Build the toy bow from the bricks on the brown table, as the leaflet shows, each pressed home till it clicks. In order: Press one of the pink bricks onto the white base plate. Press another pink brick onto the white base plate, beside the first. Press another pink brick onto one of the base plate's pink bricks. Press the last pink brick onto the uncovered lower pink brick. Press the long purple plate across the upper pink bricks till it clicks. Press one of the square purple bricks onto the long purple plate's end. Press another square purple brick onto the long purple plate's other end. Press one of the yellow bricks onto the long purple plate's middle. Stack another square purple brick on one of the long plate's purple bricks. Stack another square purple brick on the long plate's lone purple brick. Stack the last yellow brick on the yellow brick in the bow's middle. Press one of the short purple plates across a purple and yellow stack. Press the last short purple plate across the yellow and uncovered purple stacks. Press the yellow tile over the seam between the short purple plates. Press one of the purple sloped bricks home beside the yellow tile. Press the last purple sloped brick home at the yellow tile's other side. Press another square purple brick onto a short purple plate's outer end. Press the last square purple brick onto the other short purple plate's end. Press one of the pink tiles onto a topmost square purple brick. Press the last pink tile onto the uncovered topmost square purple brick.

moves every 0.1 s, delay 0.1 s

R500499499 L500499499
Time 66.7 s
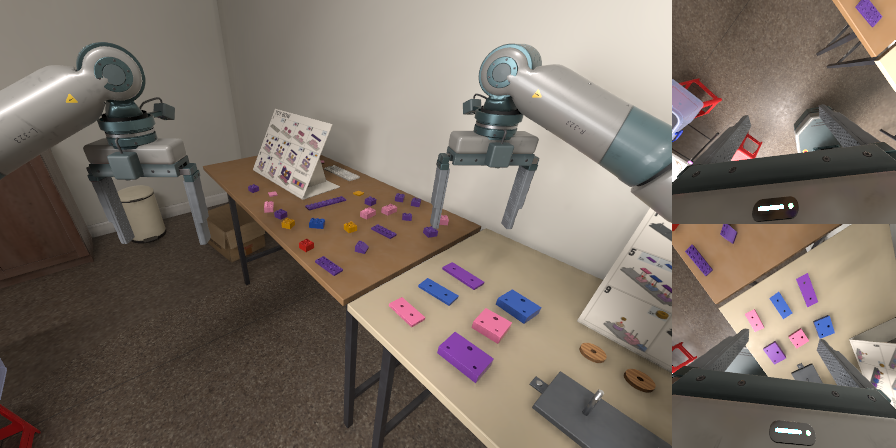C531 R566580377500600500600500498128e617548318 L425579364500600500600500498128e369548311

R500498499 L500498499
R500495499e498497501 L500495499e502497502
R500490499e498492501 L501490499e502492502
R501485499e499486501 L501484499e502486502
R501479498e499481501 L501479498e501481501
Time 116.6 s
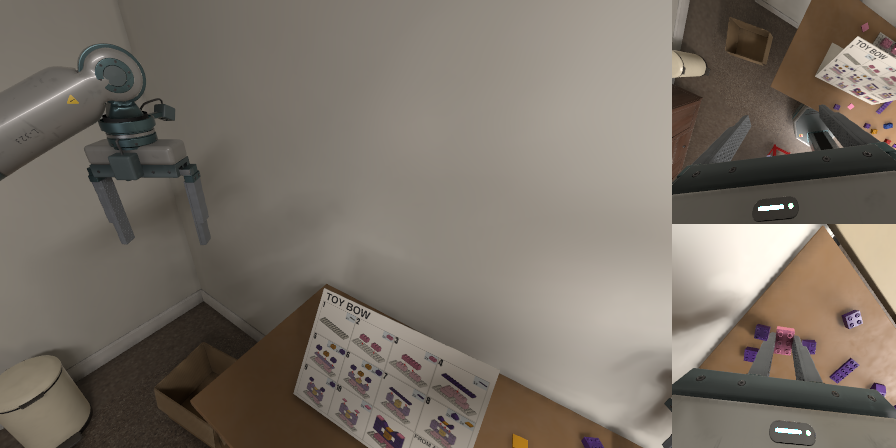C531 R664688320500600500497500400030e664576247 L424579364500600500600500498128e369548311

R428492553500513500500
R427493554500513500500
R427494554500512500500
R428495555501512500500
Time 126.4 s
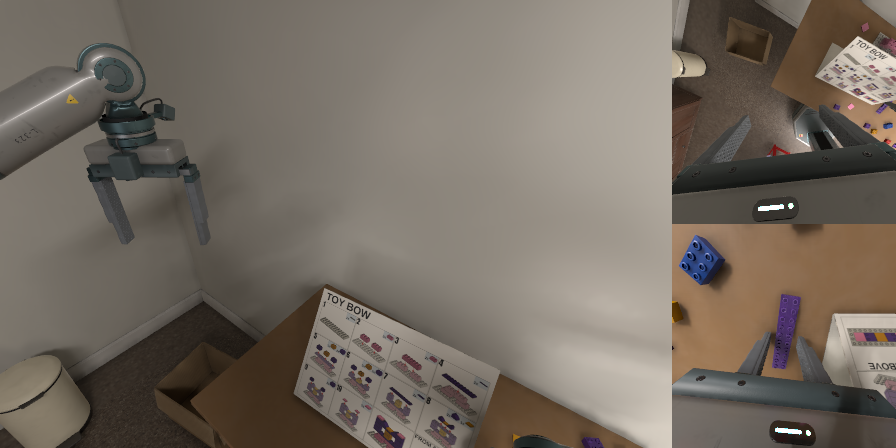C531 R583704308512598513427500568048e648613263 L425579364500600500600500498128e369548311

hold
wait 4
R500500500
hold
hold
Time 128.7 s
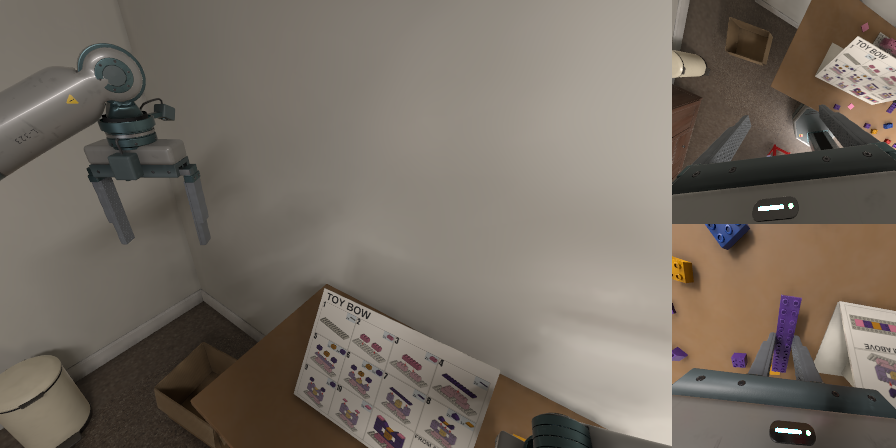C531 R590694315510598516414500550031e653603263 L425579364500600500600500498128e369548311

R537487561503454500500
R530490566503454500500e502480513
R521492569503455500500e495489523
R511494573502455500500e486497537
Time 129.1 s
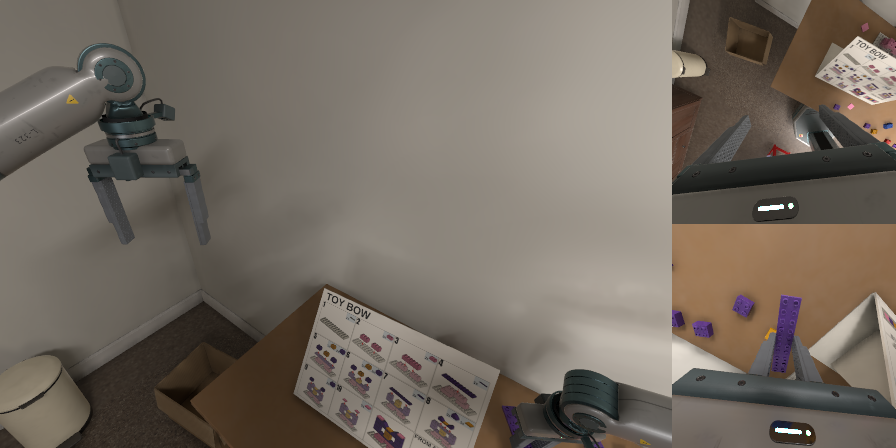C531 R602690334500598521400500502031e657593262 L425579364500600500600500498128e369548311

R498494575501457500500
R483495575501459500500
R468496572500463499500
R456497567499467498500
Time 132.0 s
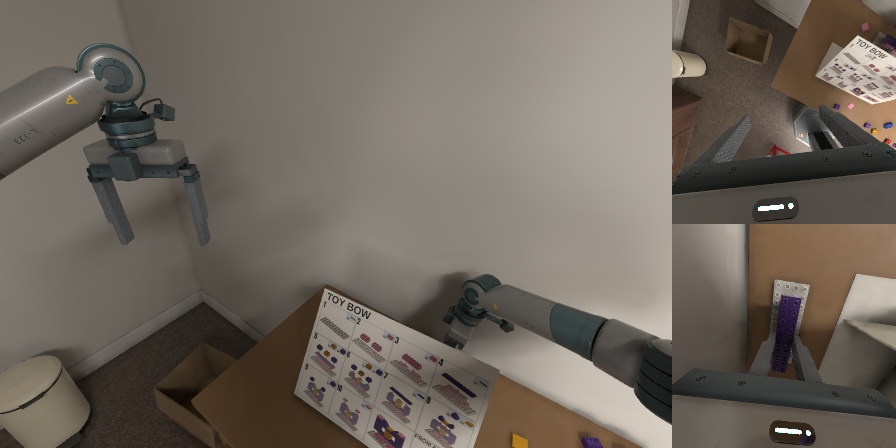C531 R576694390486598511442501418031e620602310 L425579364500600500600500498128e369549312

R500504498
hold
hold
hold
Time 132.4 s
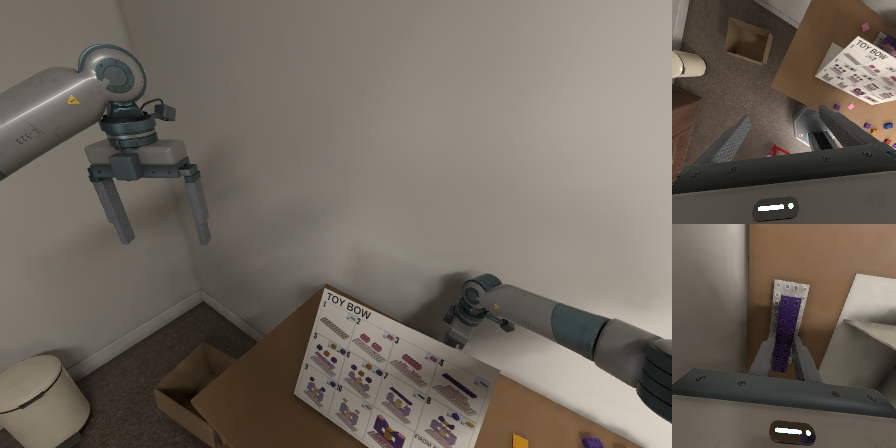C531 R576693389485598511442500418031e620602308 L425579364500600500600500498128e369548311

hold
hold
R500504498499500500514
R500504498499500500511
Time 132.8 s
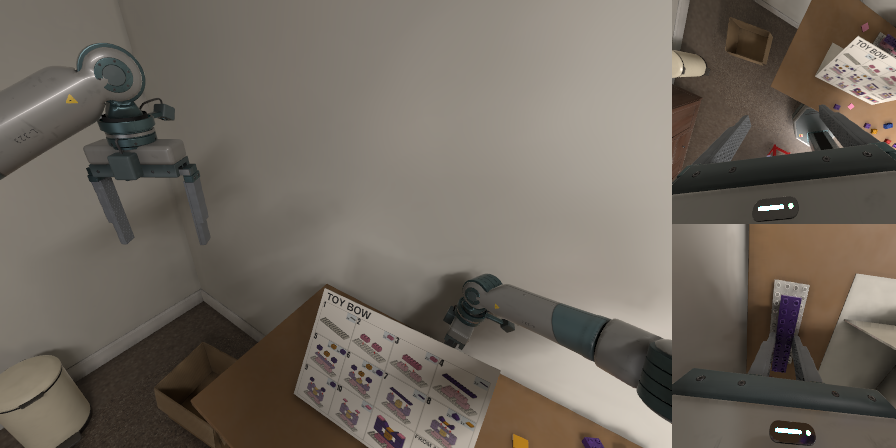C531 R576693389485598511442500418031e620602308 L425579364500600500600500498128e369548311

hold
hold
R500493499
R500485499501500500500
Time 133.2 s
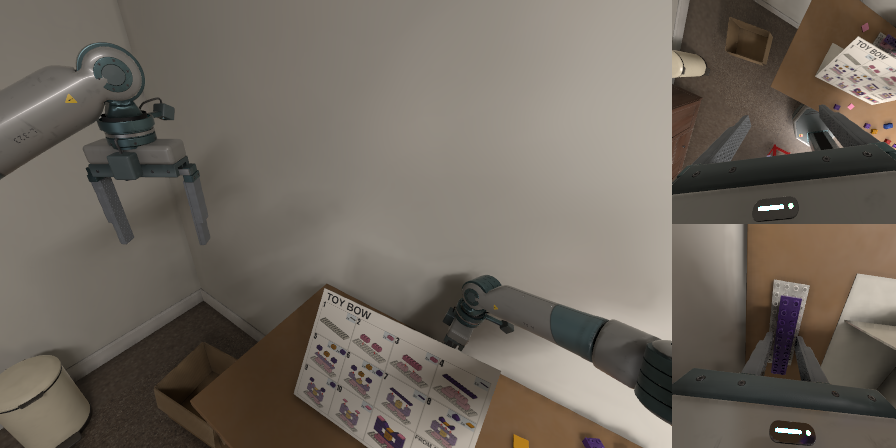C531 R576695389485598509442499418042e620602308 L425579363500600500600500498128e369548310

R500482500
R500486500
hold
hold
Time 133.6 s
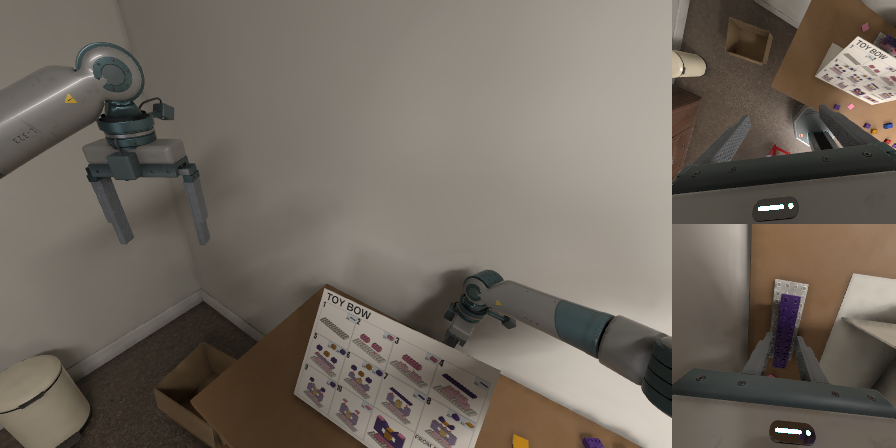C531 R576690389485598510442500418042e621600308 L425579363500600500600500498128e369548310

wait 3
R500499498
hold
hold
R500500498494500491465
R500500499490500485500
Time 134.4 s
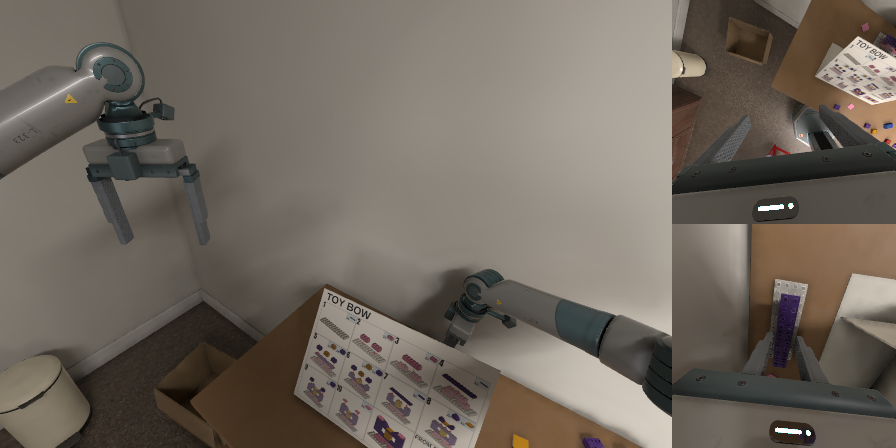C531 R576690389486598510442500418042e621600308 L425579363500600500600500498128e369548310

R498499500490500485500
hold
hold
hold
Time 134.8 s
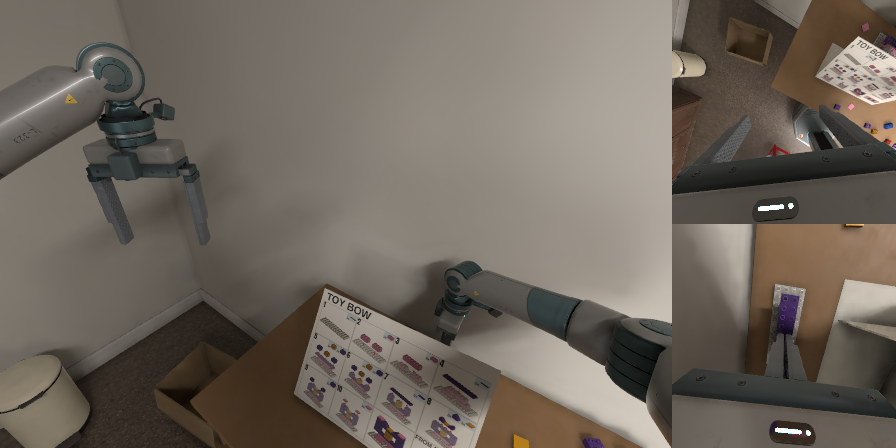C531 R576690389500600500442500418003e613598314 L425579363500600500600500498128e369548310

R501503498
R501509499
R500516499
R500520499
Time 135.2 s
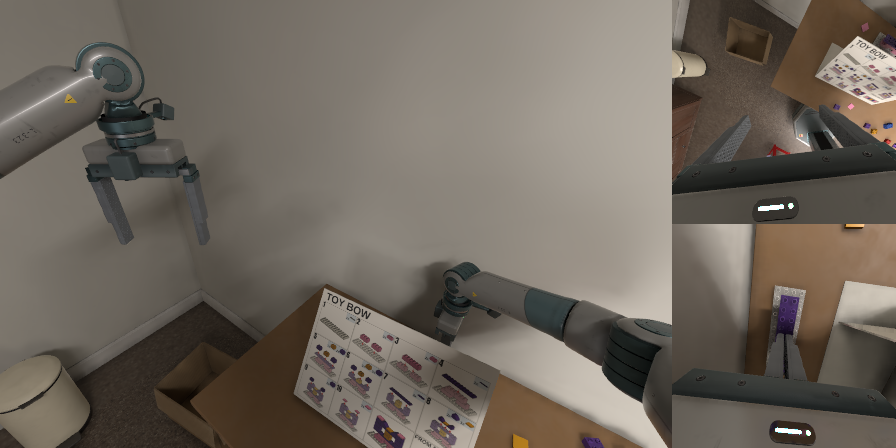C531 R576692389500600500442500418003e611599315 L425579363500600500600500498128e369548310

R500521498
R500520498
R500510498
R500502498
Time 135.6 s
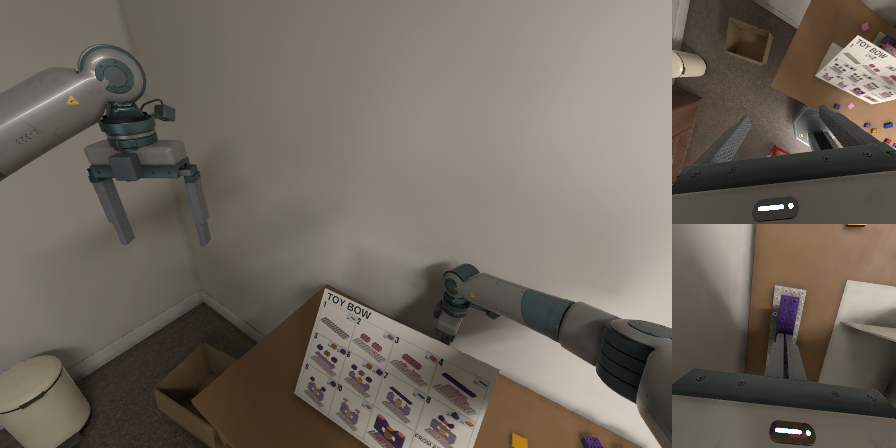C531 R576693391500600500442501418003e611600317 L425579364500600500600500498128e370549312

R500501498
R500500498
hold
hold
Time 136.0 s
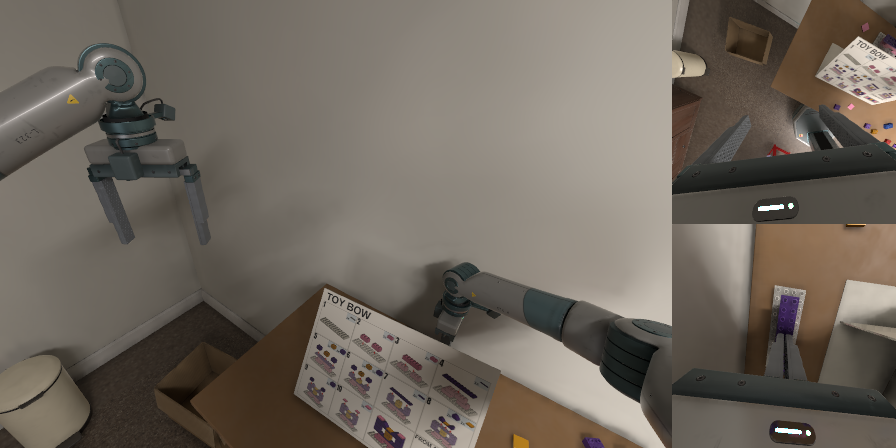C531 R576692389500600500442500418003e611599315 L425579364500600500600500498128e369548310

hold
hold
hold
R500492499500500500540
R502484497500499500540
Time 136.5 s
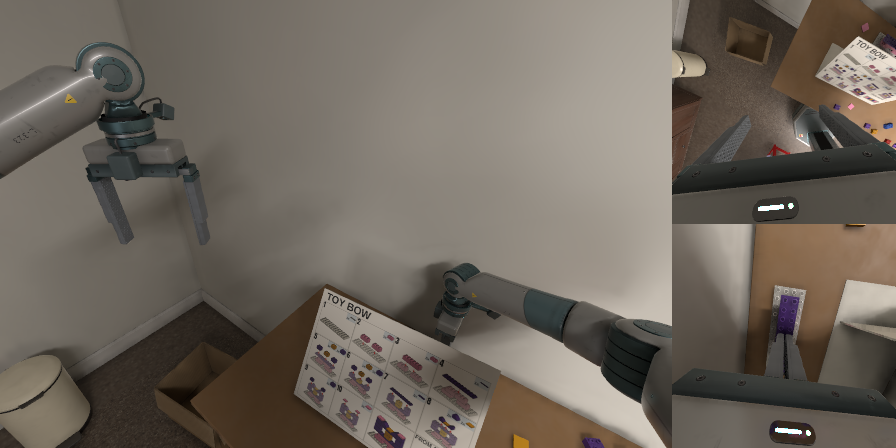C531 R576692389500600500442500418003e611599315 L425579363500600500600500498128e369548310

R512478491501495501527
R524476483501490502500
R538477471502485504500
R544478461502482505500
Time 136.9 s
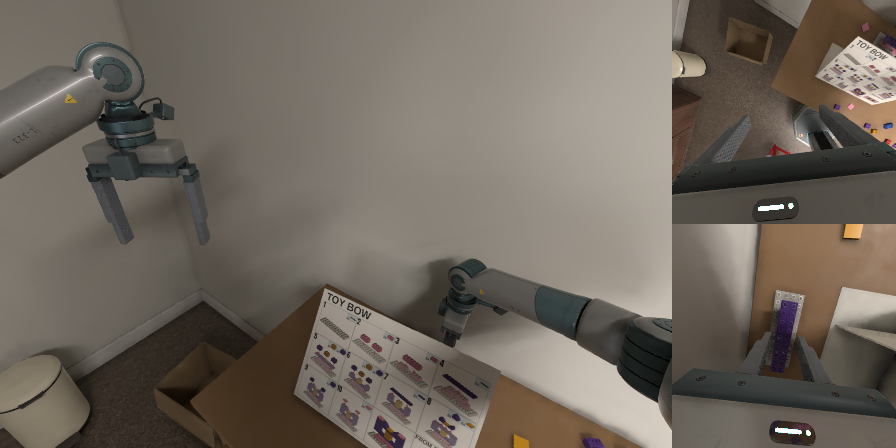C531 R579687387500600501446501416048e617596312 L425579363500600500600500498128e369548310

R545480449502480506500e560484452
R539483439502480506500e559483446
R527486427501482505500e554483444
R514489418500485504500
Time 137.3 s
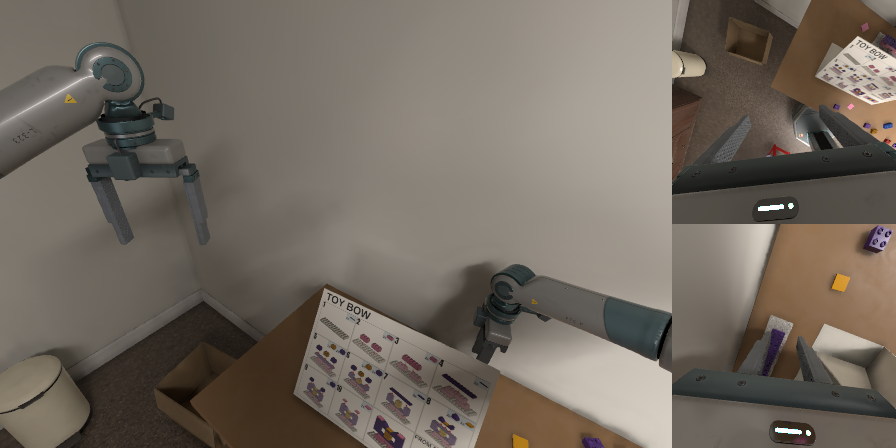C531 R593680372494600503465501406048e637591297 L425579363500600500600500498128e369548310

R499493411499490502500
R487499407499494501500
R475506407499498500500
R466511408499501499500
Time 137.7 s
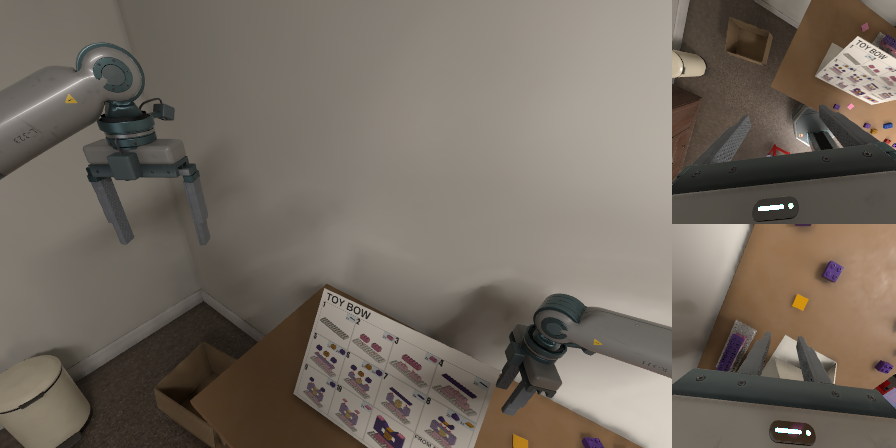C531 R595678345491600503479501402048e652586278 L425579364500600500600500498128e369548310

R459517412498503498500
R454520416498505497500e497521494
R451523421498507497500e488529505
R448525426498507496500e481538514
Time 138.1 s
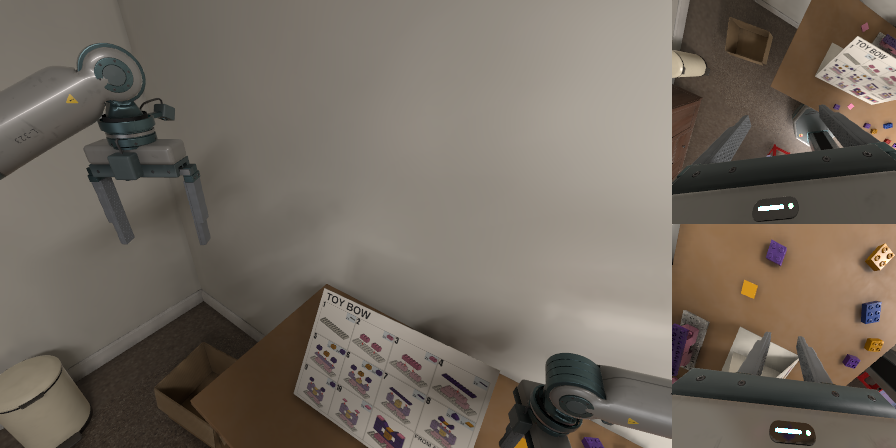C531 R583683316493600503476501403048e655590269 L425579364500600500600500498128e369548311

R449525431498507496500
R450524436498507496500
R454522442499507497500
R459519448499506498500
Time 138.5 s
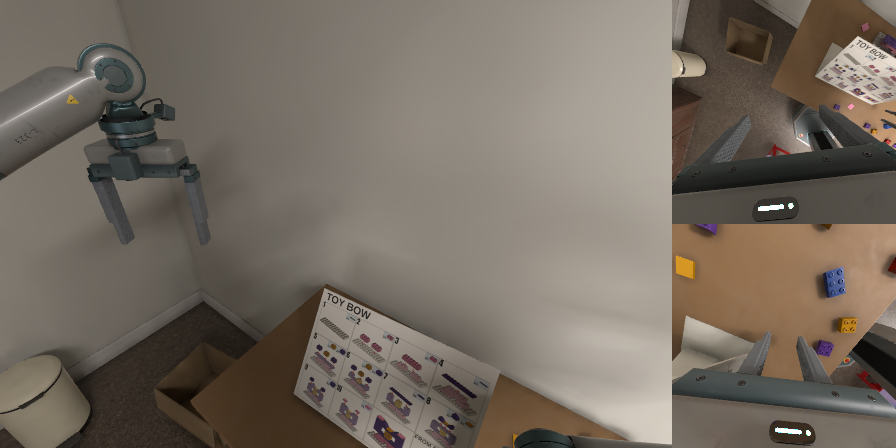C531 R566691293498600501469500405048e648604274 L425579364500600500600500498128e369548311

R467514458499505499500
R477509467
R486505479500502500500
R494502489500501500500
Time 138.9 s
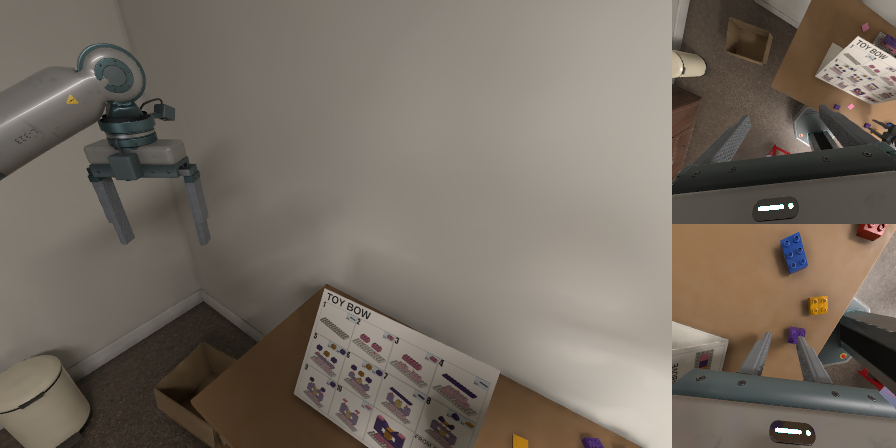C531 R554697278500600500463500407048e638619276 L425579364500600500600500498128e369548311

hold
R500500499
hold
hold
hold
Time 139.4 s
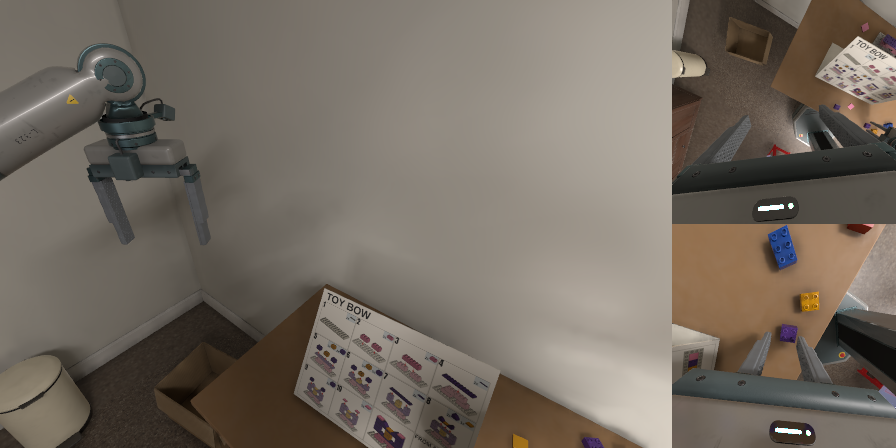C531 R553697276500600500462500408048e637621275 L425579364500600500600500498128e369548311

hold
hold
R500500500
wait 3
R503503494
R504508489
R504514489500501500500e502502494
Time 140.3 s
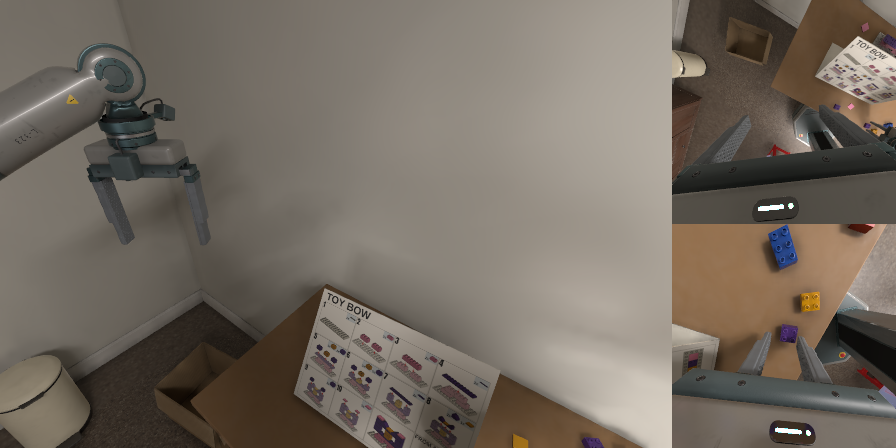C531 R553698275500600500462500408048e637621275 L425579364500600500600500498128e369548311

R503517492
R501516497
R500513499
R500508500
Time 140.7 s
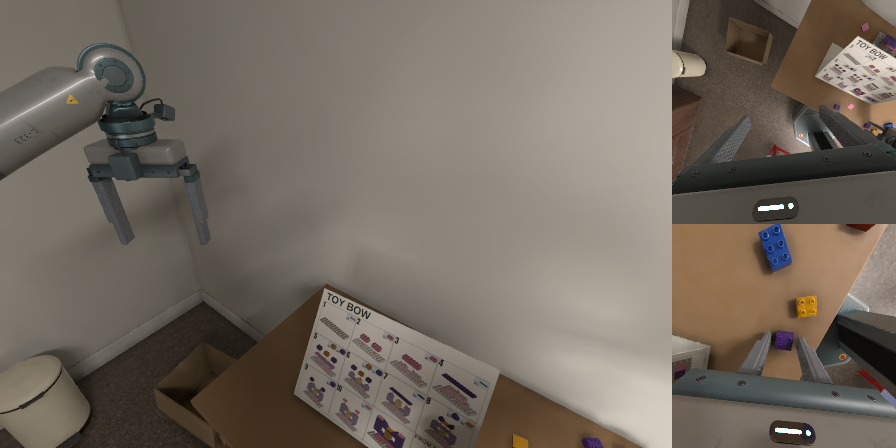C531 R554703273500600500461500408048e637622273 L425579364500600500600500498128e369548311

hold
hold
hold
R500500498500500500460
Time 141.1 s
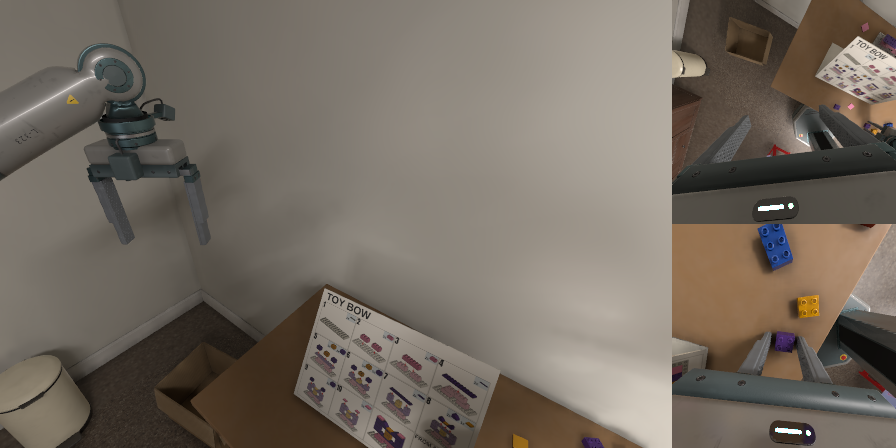C531 R554705273500600500461500408048e637623272 L425579364500600500600500498128e369548311

R500500499500500500460
R500500499500500500469
hold
R500498499
R500487499
R502475502
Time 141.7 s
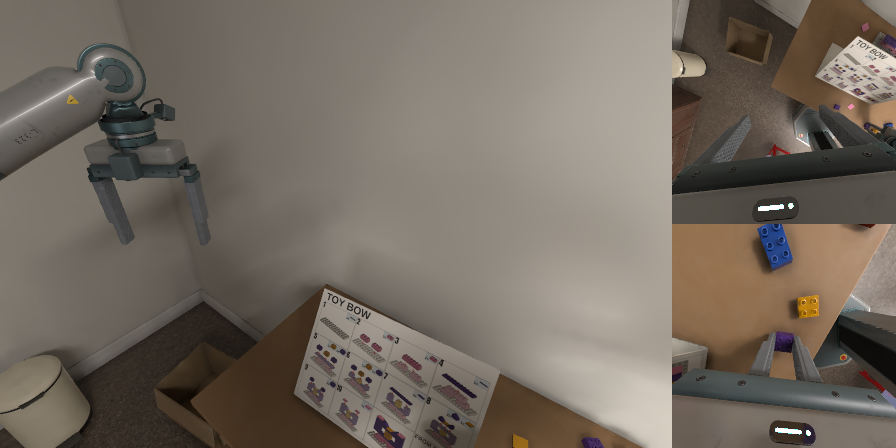C531 R554705273500600500461500408031e637623272 L425579364500600500600500498128e369548311

R508471515500499500500
R516474532500498500500
R525477547500497501500
R533477555501497502500
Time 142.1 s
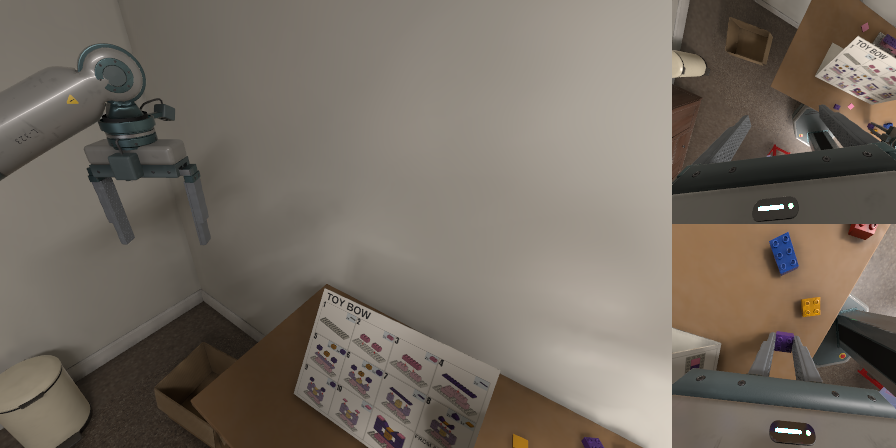C531 R556697277500600500462500407030e640618274 L425579364500600500600500498128e369548311

R540475560502496503500e530447496
R544473563502496503500e529447493
R546471565502495504500e526448491
R547471568502496504500
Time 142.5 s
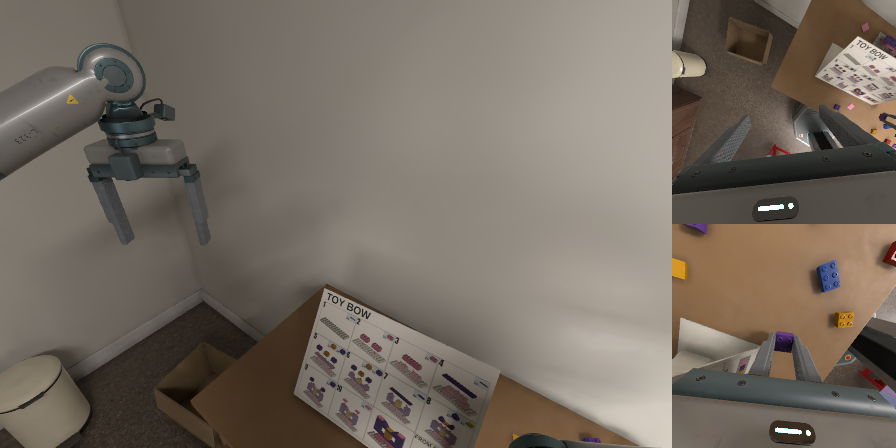C531 R568689296498600501466500406031e649601274 L425579364500600500600500498128e369548311

R548473571502496504500
R547476574502497504500
R545481577502499503500
R542486580502501502500
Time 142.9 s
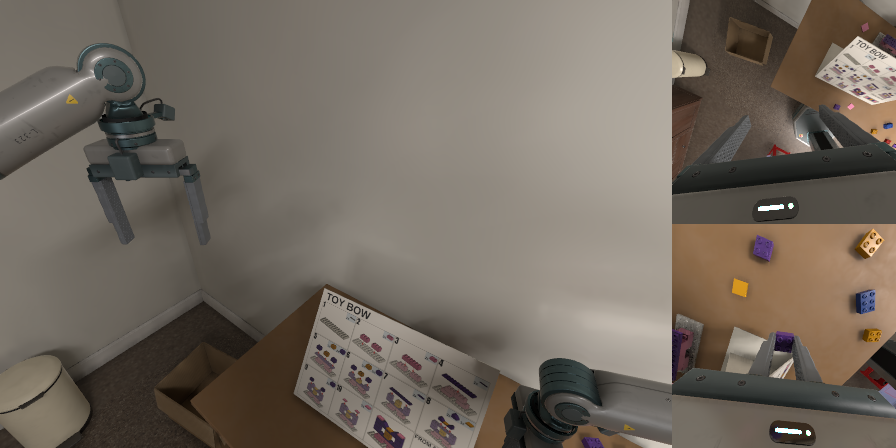C531 R584681320493600502471500404031e655588271 L425579364500600500600500498128e369548311

R535494583501504501500
R528501584501506499500e475505543
R515509583500510497500
R502514579500513495500
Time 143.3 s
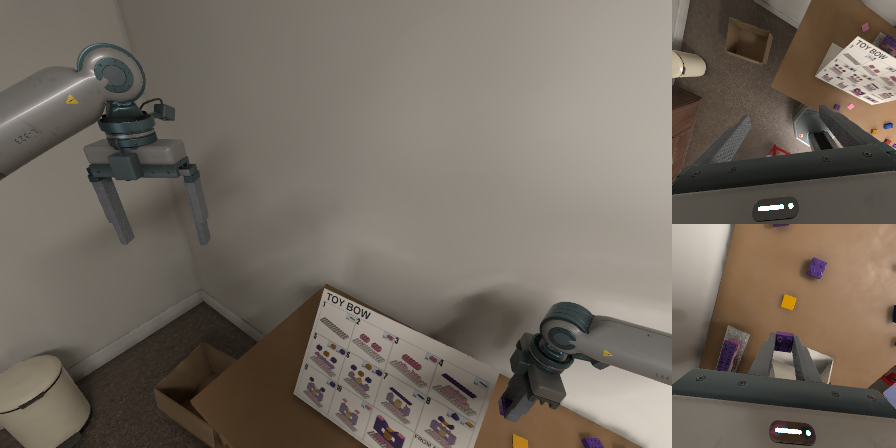C531 R596678347490600502468499405031e651587279 L425579364500600500600500498128e369548311

R488519570499516494500
R477520560499518493500
R473519545499516493500
R475516531499513494500
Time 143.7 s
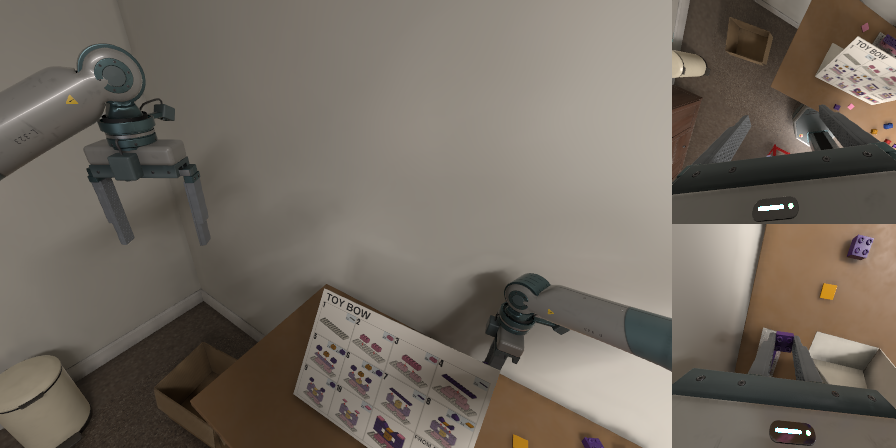C531 R596684371495600501453499412031e636592297 L425579363500600500600500498128e369548310

R483513516499508496500
R491511507
R497508501
hold
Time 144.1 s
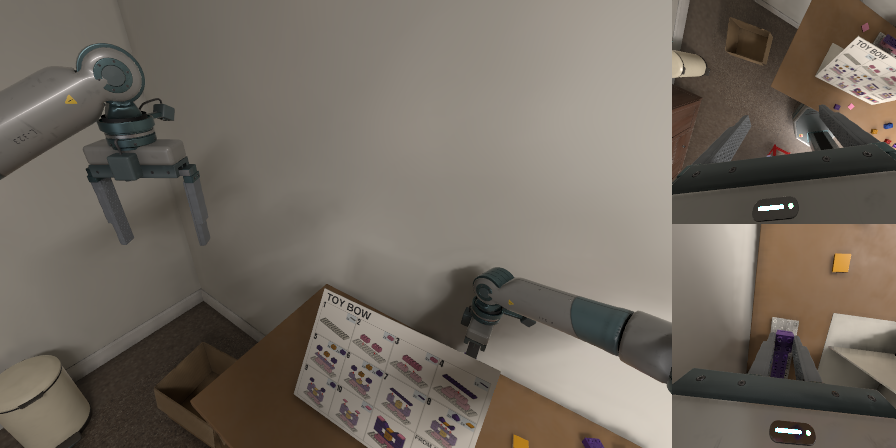C531 R590689379501600500443500418031e626596306 L425579363500600500600500498128e369548310

hold
hold
hold
hold
hold
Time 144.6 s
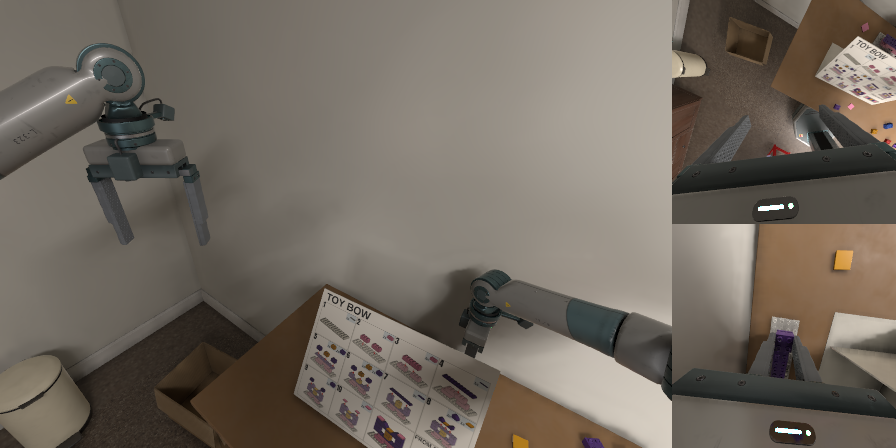C531 R589690380501600500442500418031e625597306 L425579363500600500600500498128e369548310

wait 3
R500498499
hold
hold
R499499499500501500500
R499500500
hold
hold
R499500499
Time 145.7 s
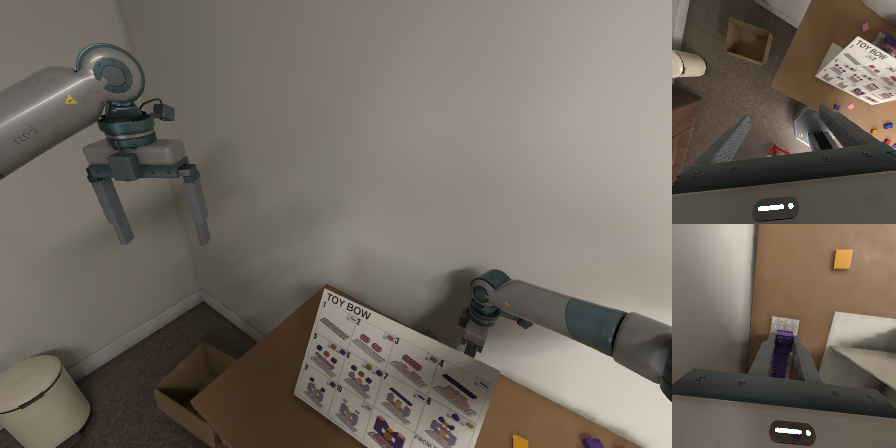C531 R589690380501600500442500419031e625597306 L425579363500600500600500498128e369548310

R499502499
R500507499
R500511499
R500510498
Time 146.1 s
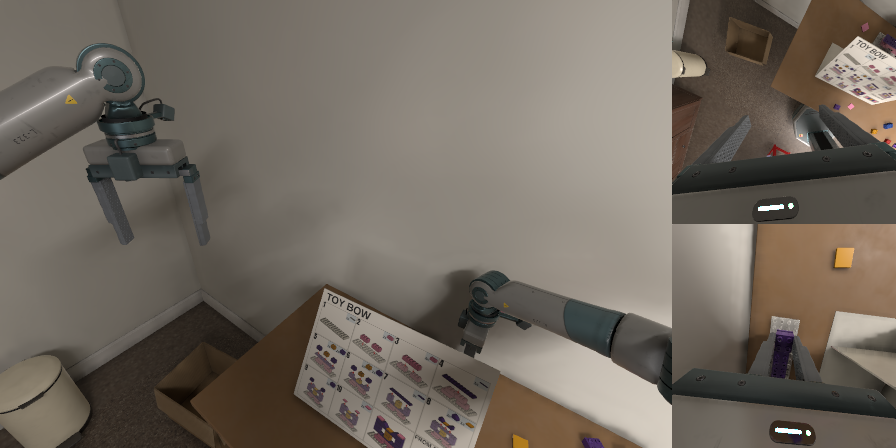C531 R589692380501600500442500419031e624597307 L425579363500600500600500498128e369548310

R500507498
R500502498
R500500498
R500499498
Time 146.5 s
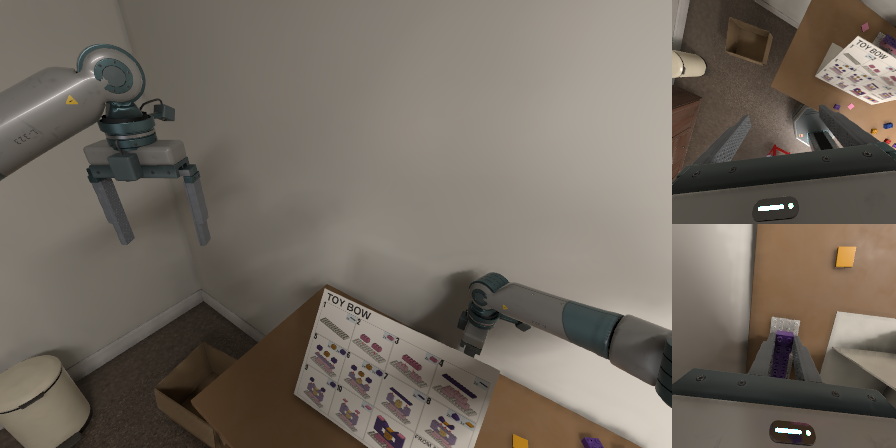C531 R589692380501600500442501419031e624598307 L425580364500600500600500498128e369549311

hold
hold
R500499498499500500518
hold
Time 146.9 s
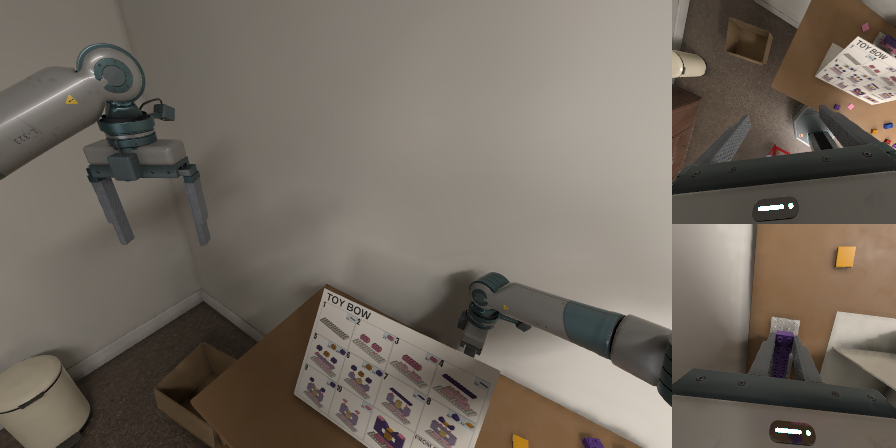C531 R589692380501600500442501419031e624598306 L425579363500600500600500498128e369548310

R500499499
R500498500500500500500
R500496500
R500487499
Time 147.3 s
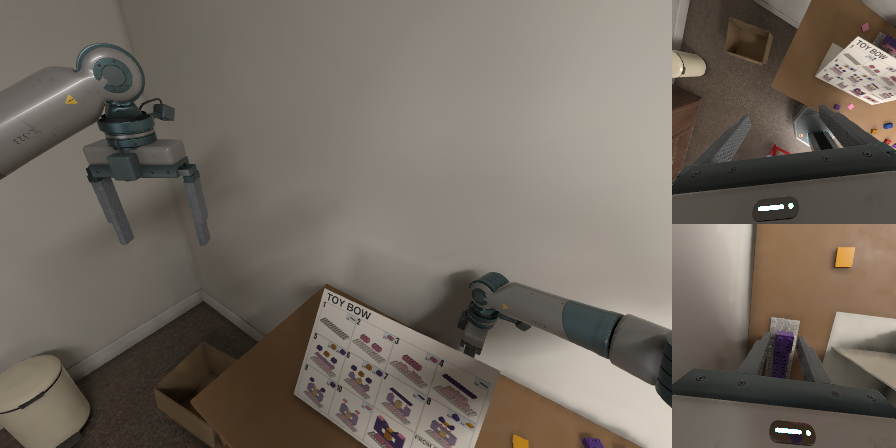C531 R589692380501600500442500419049e624598307 L425579363500600500600500498128e369548310

R501478497
R508472490500501501500
R518473480500502501500
R530479468500504500500
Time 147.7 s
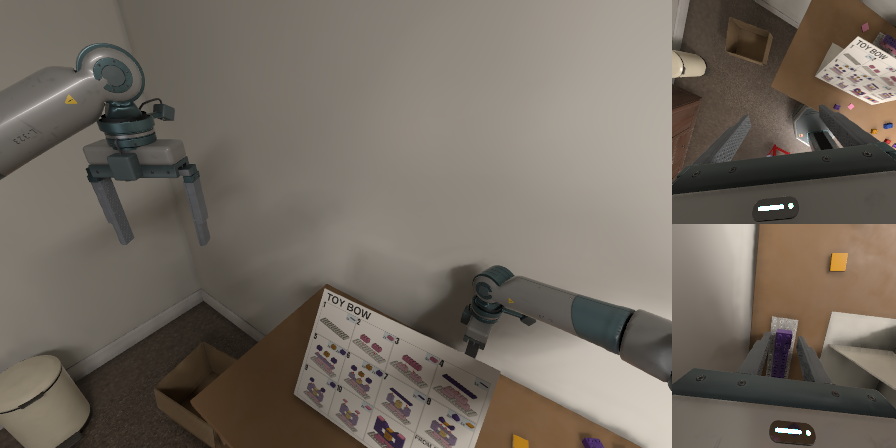C531 R590686378500600500441500419049e626595306 L425579363500600500600500498128e369548310

R539485458500505500500
R547491449500506500500
R552496442499506501500
R556500437499506501500
